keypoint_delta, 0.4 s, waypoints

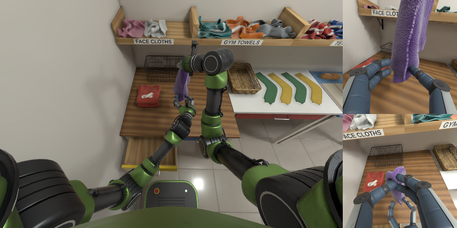R 82 409 537, 2 66 75, 100 0 -2, 0, tips 0 -15 142, 12 0 146, -12 -3 144. L 62 604 506, -22 15 96, 97 0 23, 37, tips 0 27 146, 12 -27 146, -12 -26 146. Base. Head 0 57. Camera 1639, 0 84 54, 100 0 0

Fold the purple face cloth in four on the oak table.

R500499501499502498499502498t500522489i500478487m500483489 L499500500489501497513501503t500493500i500506500m500507500 B501500500 E500500
